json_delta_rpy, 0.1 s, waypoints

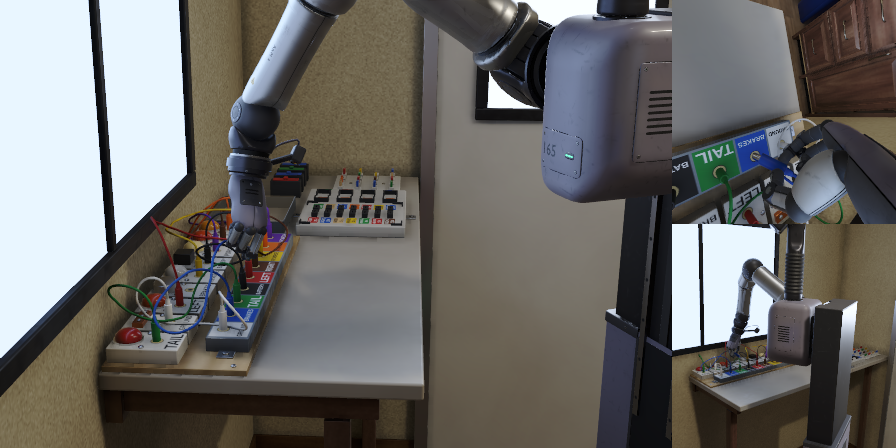R 460 -309 119, 21 -42 -88, 7 91 -42, 2, tips 15 28 90, 16 47 91, 6 38 53, -8 36 47. Base. Camera 769 974 543, -32 -90 -28, -94 34 0

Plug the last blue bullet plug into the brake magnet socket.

{"arm": {"position": {"x": 16.3, "y": -35.2, "z": 10.6}, "rotation": {"roll": 0.6, "pitch": -17.6, "yaw": -14.8}, "grip": 0.00, "thumb": {"thumb_x": 0.7, "thumb_y": 4.3, "thumb_z": -2.0}, "index": {"index_x": 0.6, "index_y": -3.9, "index_z": -2.0}, "middle": {"middle_x": 0.0, "middle_y": -0.7, "middle_z": 0.8}, "ring": {"ring_x": 0.0, "ring_y": -0.5, "ring_z": 0.4}}, "base": {"forward": 0.0, "left": 0.2, "turn_left": 0.0}}
